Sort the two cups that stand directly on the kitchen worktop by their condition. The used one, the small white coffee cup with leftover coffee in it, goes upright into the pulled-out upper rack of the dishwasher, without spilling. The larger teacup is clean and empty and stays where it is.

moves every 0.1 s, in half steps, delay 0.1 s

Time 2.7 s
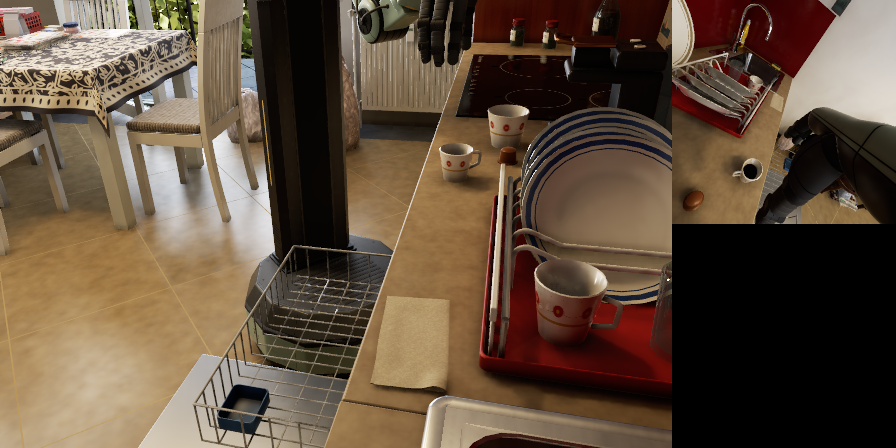C529 R547558509503600493461495408115t519487648i527625649m505626650r484626645e523560598

hold
R498510498498500500500t500503501i500496501m500496500r500496500
R496524496494498497500t500507501i500493501m500493500r500493500
R493546491487498493500t500510501i500490501m500490500r500490500
R489568487479496490500t500506500i500494500m500490500r500490500
R487582487475494488500t500504500i500497500m500495500r500495500
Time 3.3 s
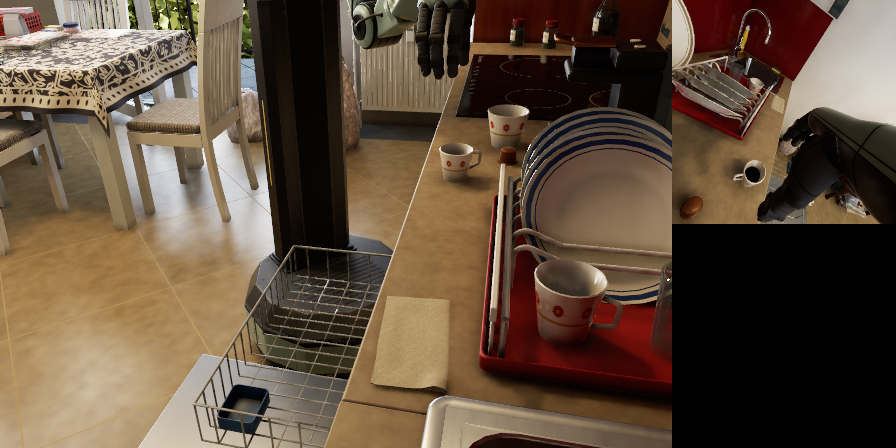C529 R546568506507598484462488408099t520497649i527615650m505616650r484616645e517567606

R487586487473494485500t500504500i500497500m500496500r500497500
R491574489479496488500t500504501i500499500m500499500
R493552491489500493500t500510501i500495500m500497500
R497530494494500497500t500501500i500499500m500499500
Rt500502500m500499500
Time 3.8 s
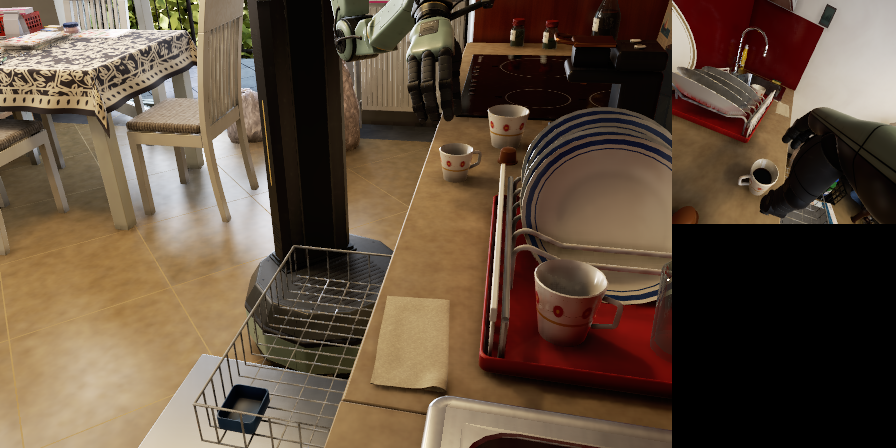C529 R544584503516594470464478410087t520505650i527611650m505611650r484613645e509575618

R500504500t500496499m500501500
hold
Ri500502499m500499500
R500506498t500502500i500498500m500496500r500496500
R501516494t500505500i500496500m500495500r500495500
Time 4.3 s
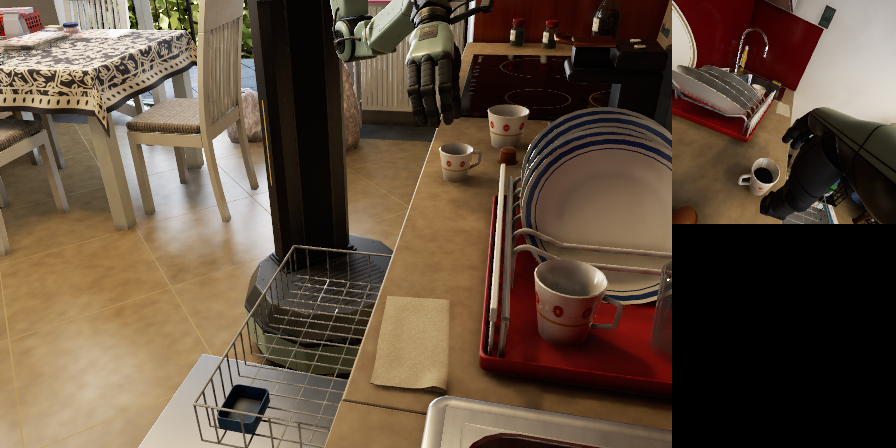C529 R544585502516594470464477410091t519501649i527612650m505610650r484612645e508575619

R501532488i500495500m500495500r500495500
R504546482t500504500i500496500r500497500
R506552482i500499500m500499500r500498500
R507550485t500507500i500497500m500498500
R505540488t500501500i500499500m500499500
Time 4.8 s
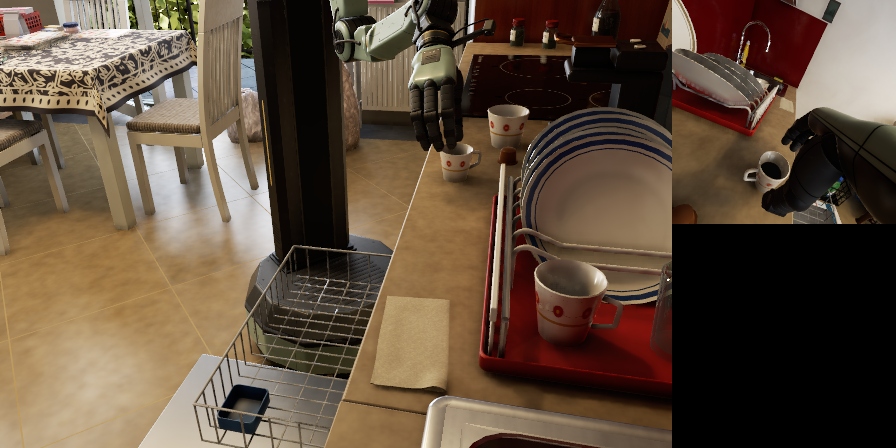C529 R546597498515594470464477410079t520508649i527607650m505606650r484607645e508575619

R505528490t500499500m500501500
R503516494m500501500
R500508498
R500502500
hold
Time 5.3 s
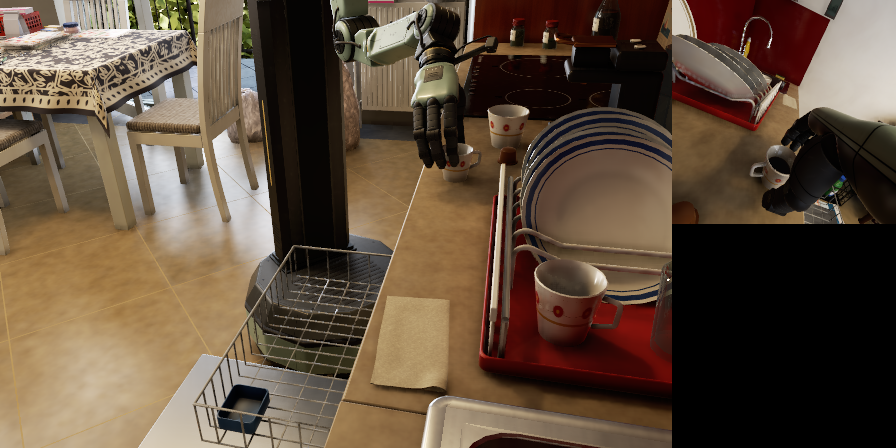C529 R546601497516594470464477410080t519507649i527606650m505606650r484607645e508575619

hold
Rt500504500i500497500m500496500r500496500
Rt500507500i500493500m500493500r500493500
Rt500510500i500490500m500490500r500490500
Rt500511500i500489500m500489500r500489500
Rt500510500i500489500m500489500r500489500
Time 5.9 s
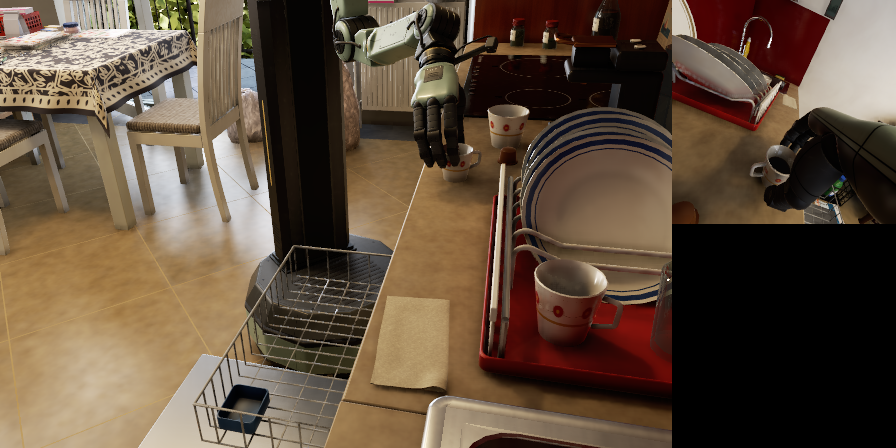C529 R546601497516594470464477410060t520516649i527596650m505596650r484596645e508575619

Rt500509500i500489500m500489500r500489500
Rt500509500i500502500m500495500r500495500
Rt500497500m500495500r500495500
Rt500502499i500495499m500500499r500496500
Rt500504499i500491499m500498499
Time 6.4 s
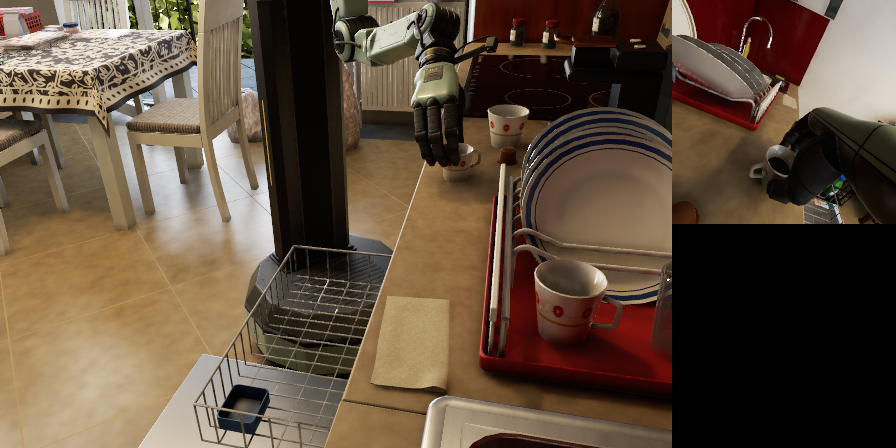C529 R546601497516594470464477410050t520520649i527593650m505587650r484585645e508575619

Rt501510499i500490499
Rt501510499
R500490502t501511498i500492499m500497499r500499500
R498478502r500498500
R490464503m500497500
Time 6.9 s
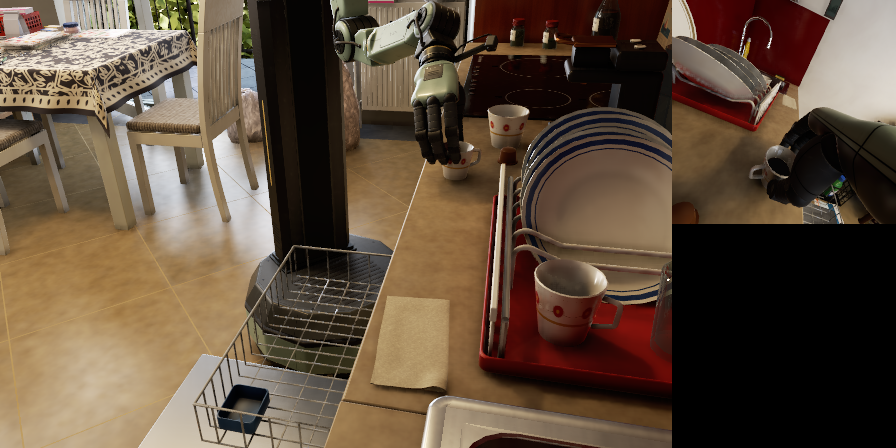C529 R546599497516594470464477410047t519522648i528590650m505586649r484582645e508575618

R475452506502500498500t501510499m500498500
R469456507504500498500
R471470507
R481484506
hold
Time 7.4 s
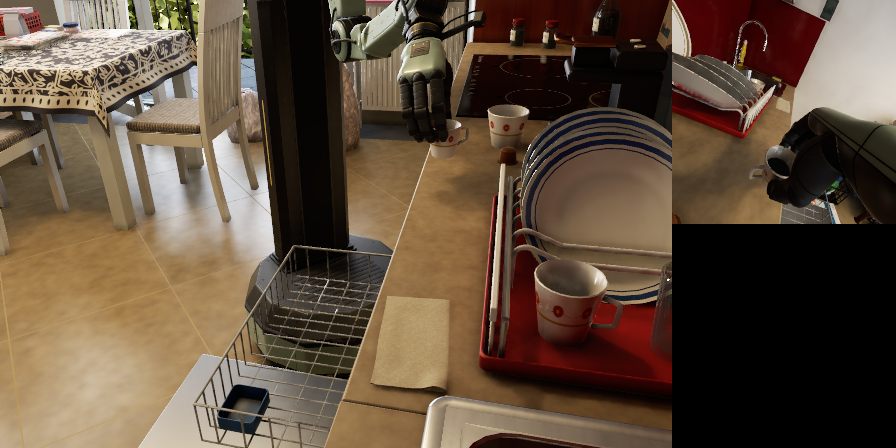C529 R540590499516594472464479409047t519522649i528590650m505585650r484581645e506575618

hold
R498498500
R487498505
R471500509
R452504518
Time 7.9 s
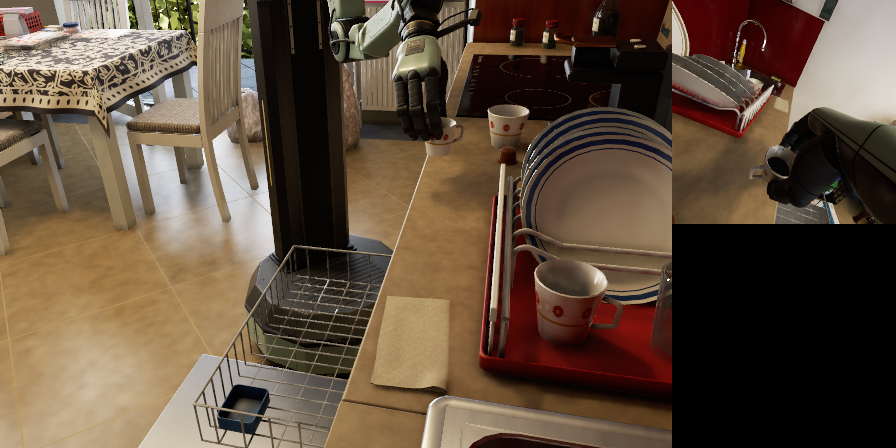C529 R535590500516594472464479409047t519522649i528590650m505585650r484581645e505576619

R436514522
R429536526500502500500
R427558525
R438576522500502500500
R448586517
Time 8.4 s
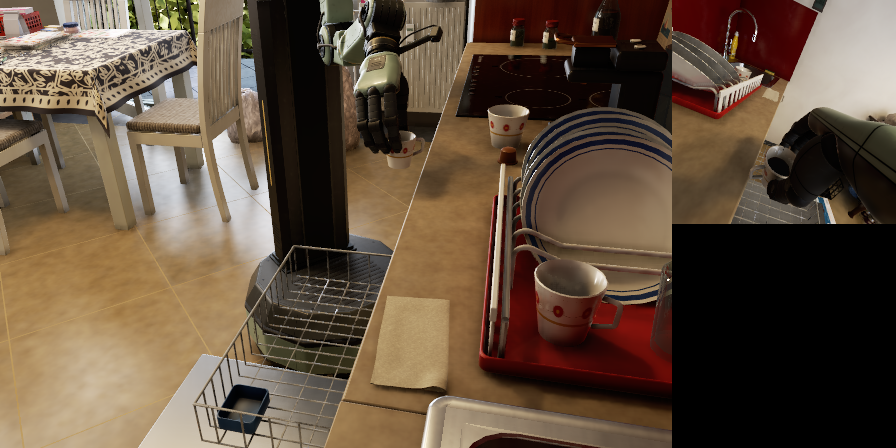C529 R518602506516594471463479410047t519522649i528590650m505585650r484581645e497580631

R460592514500502500500t502511499i499492499
R469594511
R475598510500502500500
R479600508
R483600506498504500500
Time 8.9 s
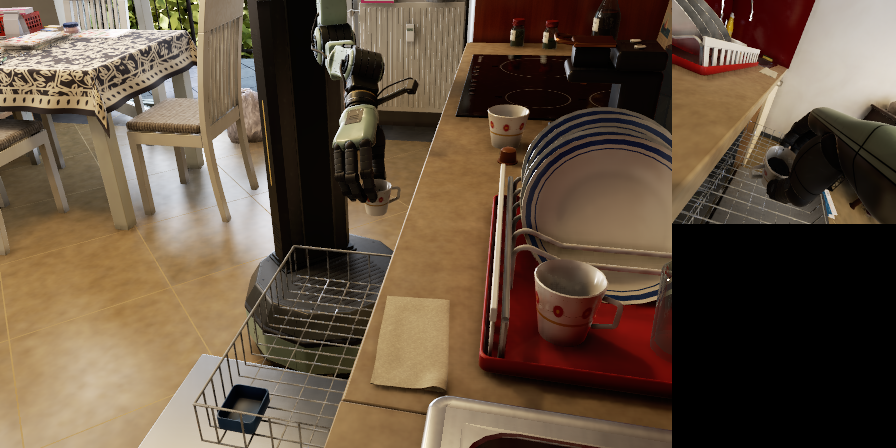C529 R510629509516595472462480410047t520522649i527590650m505585650r484581645e494582639

R485600507
R487600507
R486600505500502500500
R486600505
R486596505
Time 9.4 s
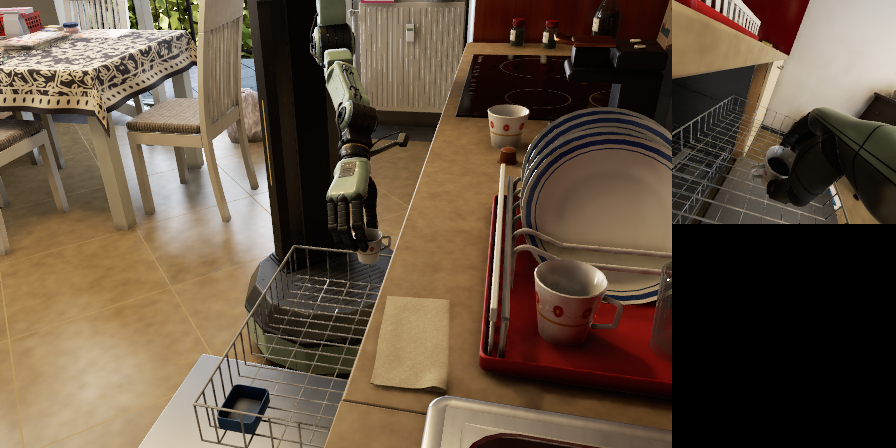C529 R506657510516594471460480411047t520522649i527590650m505585650r484581645e494582636

R487588505
R490576503
R492556501
R494536501
R498516502
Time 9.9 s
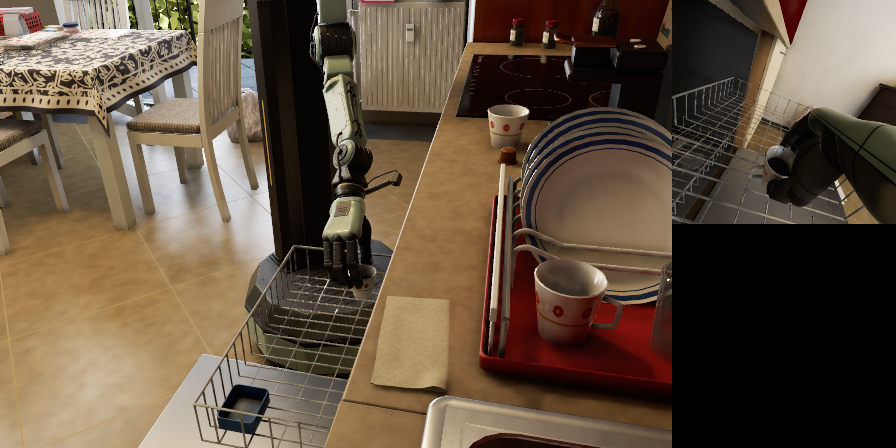C529 R503675511516594471460479411047t520522649i527590650m505585650r484581645e494579626

hold
hold
R500500500
hold
hold
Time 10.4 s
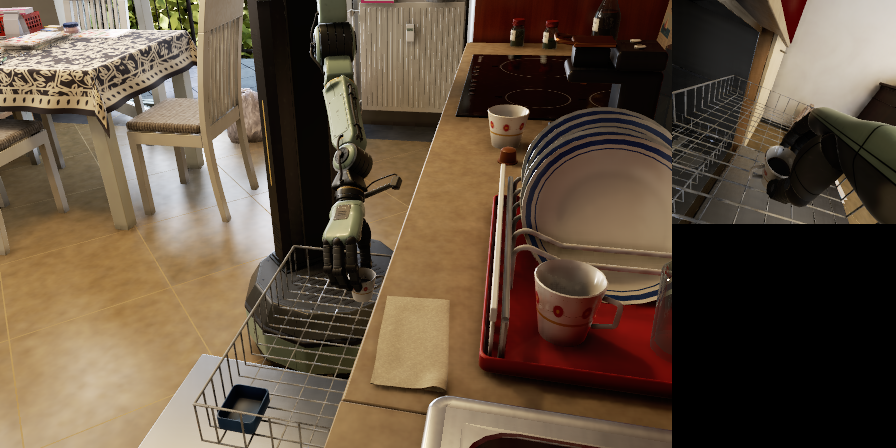C529 R503676511516594471460479411047t520522649i527590650m505585650r484581645e494579626

R488514499
R478528500
R486520499
R496506500
hold
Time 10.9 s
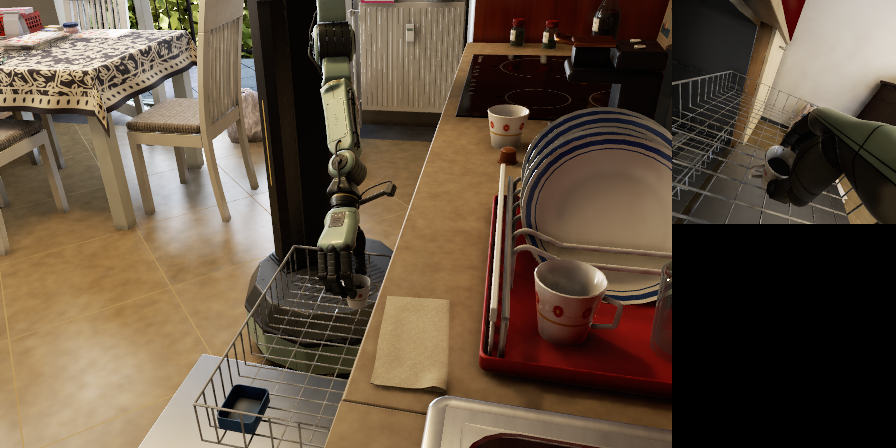C529 R500680511516594471460479411047t520522649i527590650m505585650r484581645e494578622

hold
hold
R500502500
R500510500e500510500
R500524500e500528500
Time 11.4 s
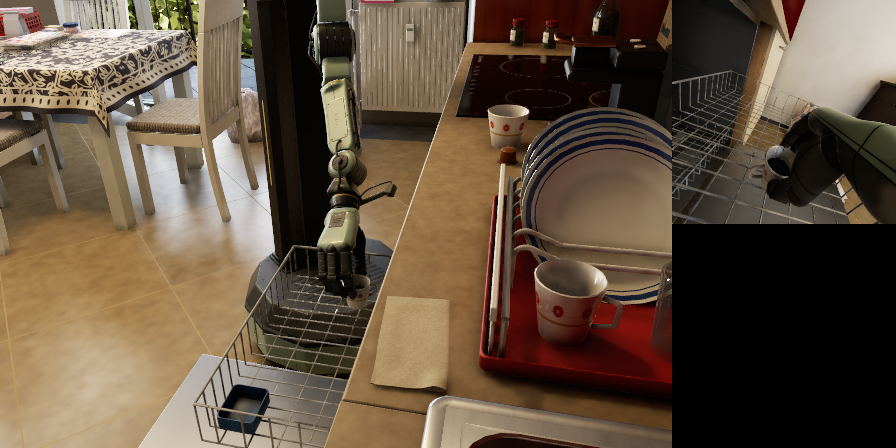C529 R500681511516594471460479411047t520522649i527590650m505585650r484581645e494579622

R500540500e500538498
R500542500e500542498
R500534498e500538502
R500520498e500524502
hold
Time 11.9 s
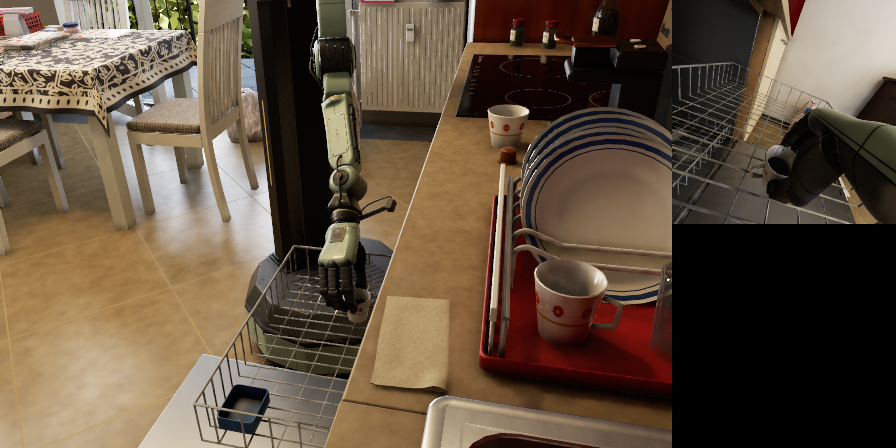C529 R500690511516594471460479411045t520523649i527590650m505585649r484581645e494588622

hold
hold
hold
Rt500506499i500494499
Rt500502500i500498500m500499500
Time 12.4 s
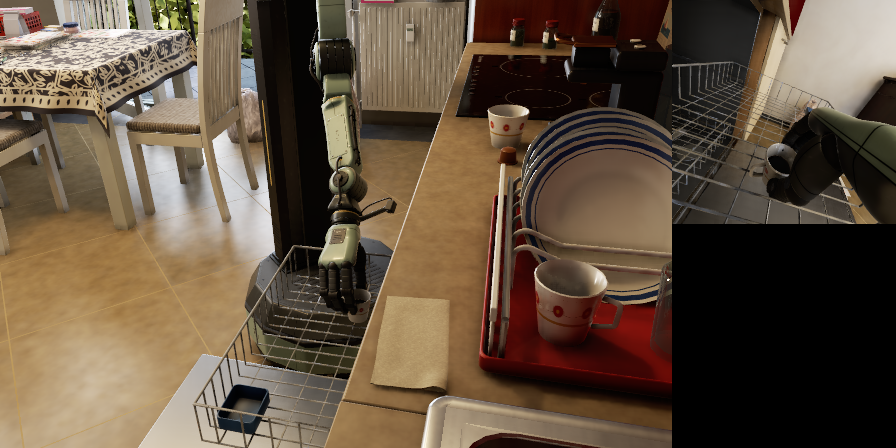C529 R500690511516594471460479411045t520523649i527590650m505585649r484581645e494588622

Rt500499500i500501500m500501500
Rr500501500
Rt500499500i500501500m500502500r500502500
Rt500499500
Rt500496500i500503500m500504500r500504500
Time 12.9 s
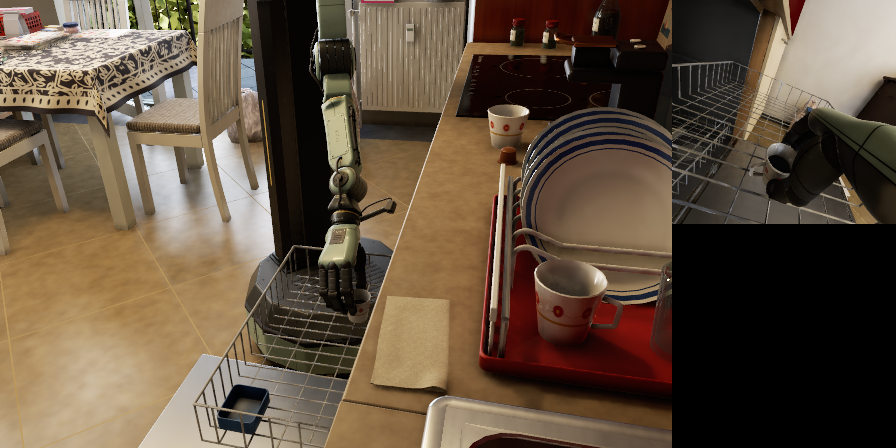C529 R500690511516594471460479411049t520522649i527592650m505587650r484583645e494588622

Rt500494500i500507500m500509500r500509500
Rt500491500i500510500m500512500r500513500
Rt499490500i500510500m500513500r500514500
Rt499491500i500507500m500510500r500514500
Ri500503500
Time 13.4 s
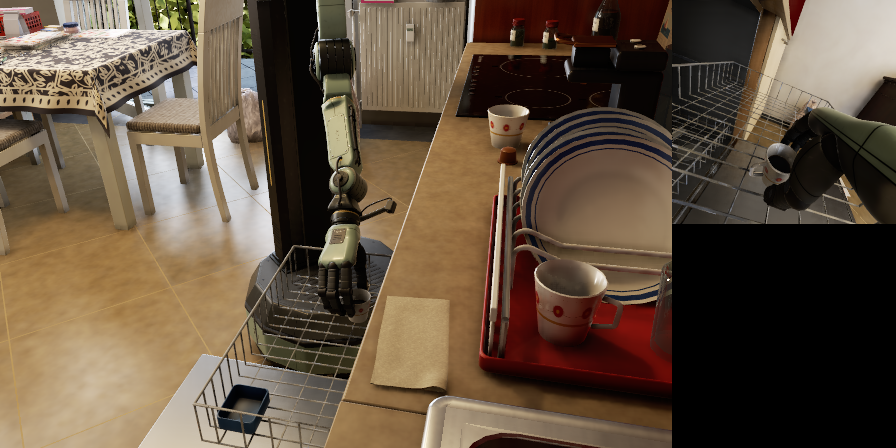C529 R500690511516594471460479411074t519510649i527604650m505602650r484600646e494588622

Rt500498500
Rr500502500
R500498502
R498486502
R498474504
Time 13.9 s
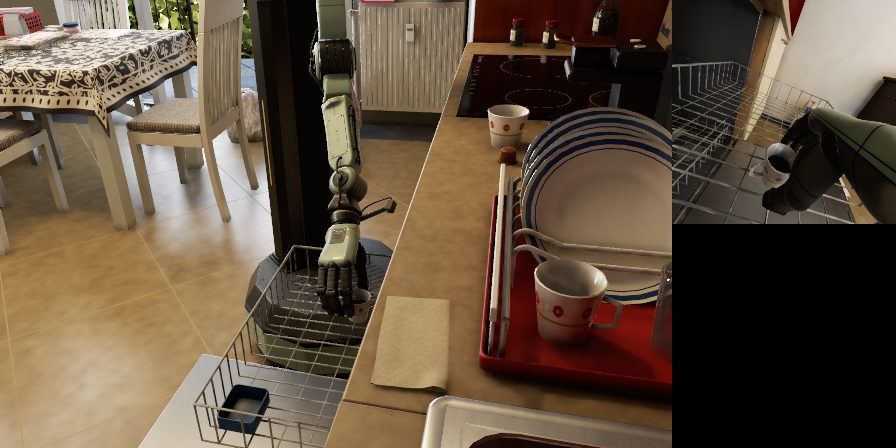C529 R500689511516594471460479411078t519508649i527605650m505605650r484605646e494589623

R497462506
R497454508
R495448508
R495436510
R495426512
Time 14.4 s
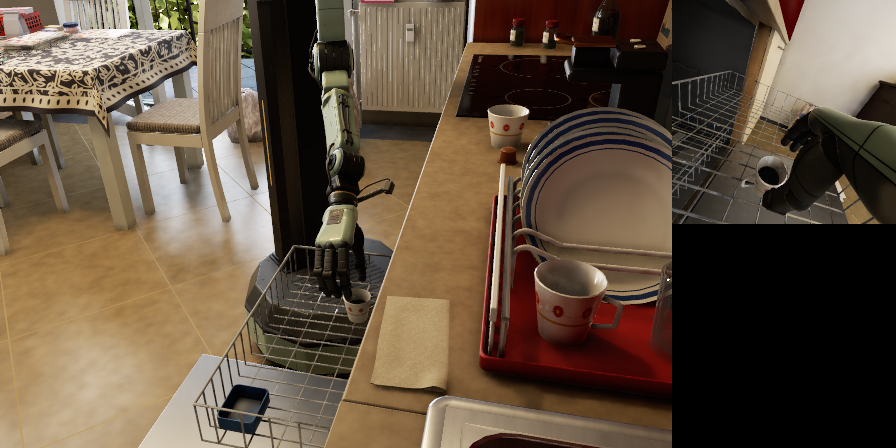C529 R499675513516594471460479411078t519508649i527605650m505605650r484605646e492592636

R495426512
R495434510
R495452506
R498470504
R498486502
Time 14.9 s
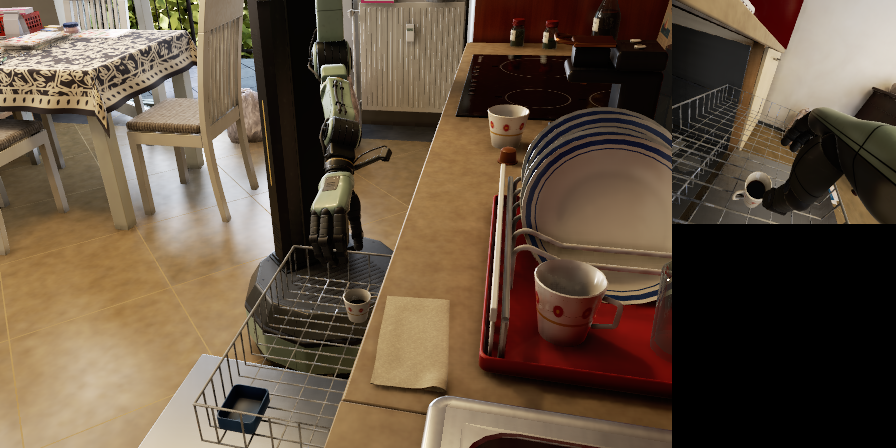C529 R498660516516594471460479411078t519508649i527605650m505605650r484605646e492593644

hold
hold
hold
hold
hold
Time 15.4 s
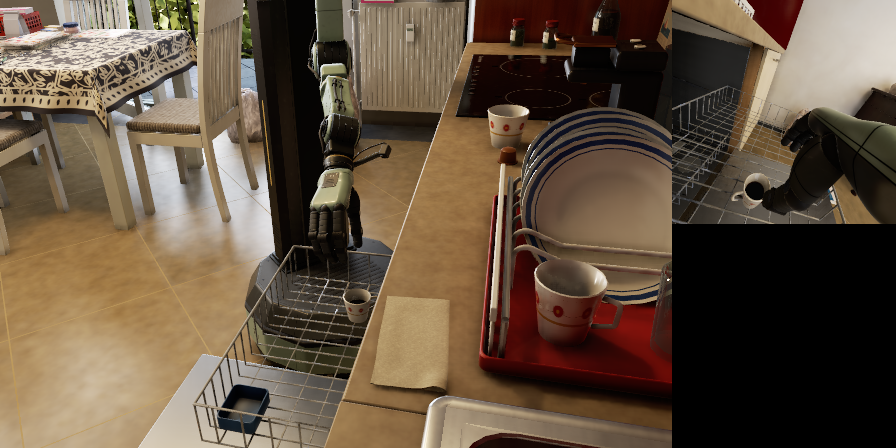C529 R498659516516594471460479411078t519508649i527605650m505605650r484605646e492593645

hold
hold
hold
hold
hold
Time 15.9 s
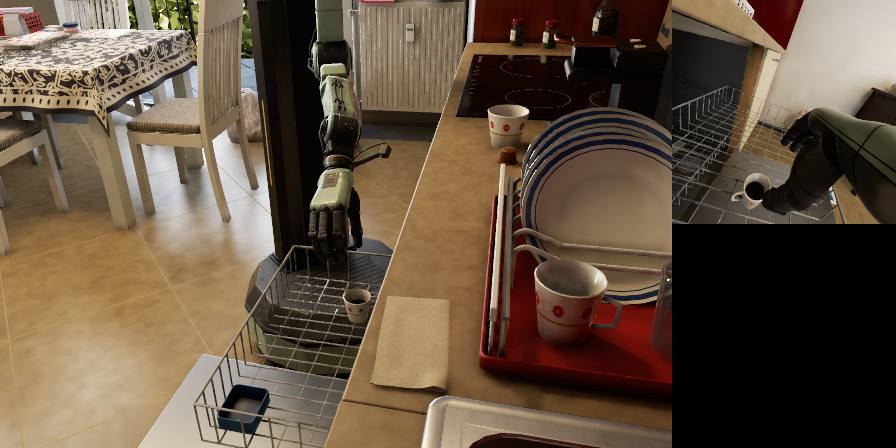C529 R498659516516594471460479411078t519508649i527605650m505605650r484605646e492593645

hold
hold
hold
hold
hold
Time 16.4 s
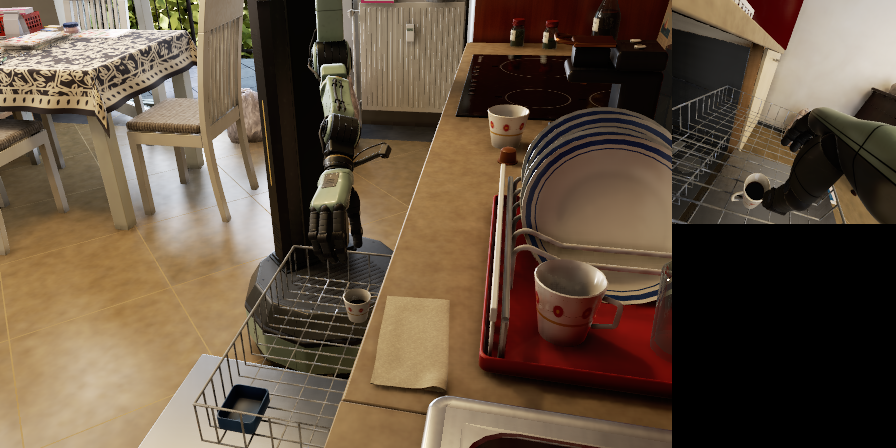C529 R498659516516594471460479411078t519508649i527605650m505605650r484605646e492593645

done
